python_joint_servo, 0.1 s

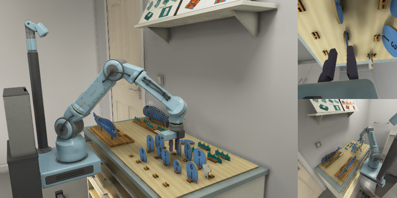R joints 48 39 4 90 -19 62 27, 452 -393 924, -1 3 -100, 100 4 -1, 22. Torso joints 483. Base. Camera -175 -1259 1362, 48 85 -19, 87 -50 -2
arm.servo_j([0.839, 0.675, 0.075, 1.570, -0.333, 1.087, 0.479])
arm.gripper.move(0.022)
torso.move(0.483)
base.move(0.000, 0.000, 0.000)

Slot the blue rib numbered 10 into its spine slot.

arm.servo_j([0.846, 0.713, 0.065, 1.553, -0.310, 1.054, 0.507])
